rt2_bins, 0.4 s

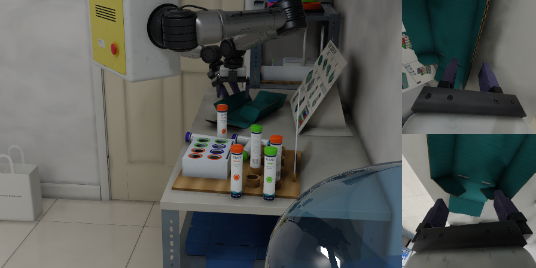R 412 41 968, 0 0 -100, 80 -60 0, 94. L 503 186 924, 23 -46 -86, -38 77 -51, 45. Base. Camera -743 -1606 1528, 49 80 -34, 85 -53 0

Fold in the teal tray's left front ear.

0 128 128 128 128 128 128 1 133 117 106 125 127 128 174 128 128 128
